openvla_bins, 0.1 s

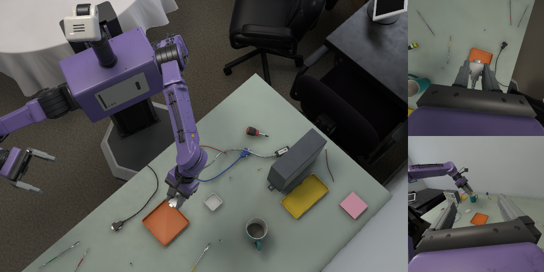R -485 118 1291, 95 29 -9, -30 88 -36, 94. L -96 213 1384, -29 71 64, -78 -56 27, 30. Base. Camera 1632, -5 -37 -93

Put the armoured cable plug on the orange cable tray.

128 128 128 128 128 128 255 121 139 142 131 131 129 0 128 128 128
